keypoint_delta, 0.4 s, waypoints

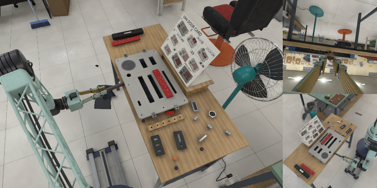R -271 1007 722, 89 8 45, -45 0 89, 25. Base. Camera 1036, 0 82 57, 100 0 0

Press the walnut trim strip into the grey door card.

R554501523493499514506499487 B500500500
